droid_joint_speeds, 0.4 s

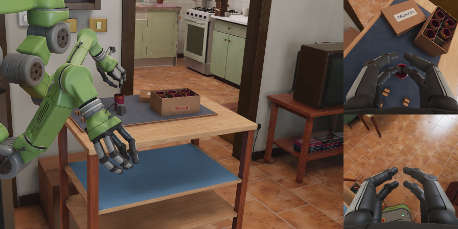R joints -3 -14 51 112 48 -143 155, 512 -209 143, 62 -11 -78, -20 -98 -2, 10, tips 18 -13 147, 18 13 146, -18 13 146, -18 -13 146. L joints 83 -57 93 93 57 -116 126, 206 564 133, 37 49 -79, 91 -36 21, 10, tips 18 13 146, 18 -13 147, -18 -13 147, -18 13 147. Torso joints 607. Base. Camera 824 -1128 618, -20 92 -33, 97 23 6

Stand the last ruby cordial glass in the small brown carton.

[0.00, 0.00, 0.00, 0.00, 0.00, 0.00, 0.00, 0.92, 0.000, 0.000, 0.000, 0.000, 0.000, 0.000, 0.000, 0.000, 0.000, 0.000, 0.000, 0.000, 0.04, -0.06, -0.15, 0.13, -0.09, 0.14, -0.06, 0.92, 0.000, 0.000, 0.000, 0.000, 0.000, 0.000, 0.000, 0.000, 0.000, 0.000, 0.000, 0.000, 0.000, 0.000, 0.000, 0.000]
